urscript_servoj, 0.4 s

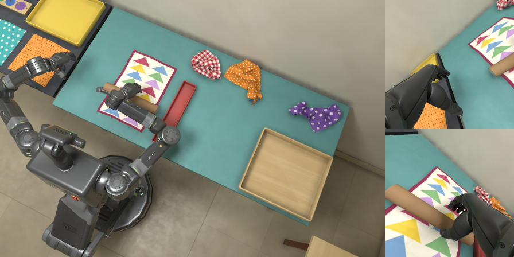R joints 84 18 -69 110 43 -105 76, 503 -6 88, 0 0 -100, 100 -1 0, 57, tips 15 11 125, 21 83 126, 4 84 125, -13 85 122, -27 86 110. L joints 80 66 -40 121 71 -97 45, 469 304 187, 0 0 -100, -100 0 0, 95, tips 15 7 125, 21 -103 125, 4 -104 126, -12 -102 122, -28 -101 104. Torso joints 185. Base. Camera 71 -559 1626, 25 11 -96, 43 -90 1
servoj([1.4738, 0.3137, -1.1998, 1.9165, 0.7522, -1.8272, 1.3304]) # right
rq_move(103) # right
set_thumb([0.015, 0.011, 0.125]) # right
set_index([0.021, 0.083, 0.126]) # right
set_middle([0.004, 0.084, 0.125]) # right
set_ring([-0.013, 0.085, 0.122]) # right
set_little([-0.027, 0.086, 0.110]) # right
servoj([1.4002, 1.1444, -0.7058, 2.1129, 1.2355, -1.6939, 0.7824]) # left
rq_move(2) # left
set_thumb([0.015, 0.007, 0.125]) # left
set_index([0.021, -0.103, 0.125]) # left
set_middle([0.004, -0.104, 0.126]) # left
set_ring([-0.012, -0.102, 0.122]) # left
set_little([-0.028, -0.101, 0.104]) # left
set_torso([0.185])
set_base([0.000, 0.000, 0.0000])

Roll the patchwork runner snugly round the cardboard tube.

servoj([1.5613, 0.4516, -1.2673, 2.0673, 0.8733, -1.8011, 1.4232]) # right
rq_move(116) # right
set_thumb([0.015, 0.014, 0.124]) # right
set_index([0.021, 0.080, 0.125]) # right
set_middle([0.004, 0.082, 0.125]) # right
set_ring([-0.013, 0.081, 0.122]) # right
set_little([-0.027, 0.084, 0.110]) # right
servoj([1.3580, 1.0802, -0.7586, 2.2541, 1.1613, -1.7151, 0.9520]) # left
rq_move(46) # left
set_thumb([0.015, -0.001, 0.125]) # left
set_index([0.021, -0.091, 0.126]) # left
set_middle([0.004, -0.094, 0.126]) # left
set_ring([-0.012, -0.091, 0.122]) # left
set_little([-0.027, -0.092, 0.108]) # left
set_base([0.000, 0.000, -0.0001])
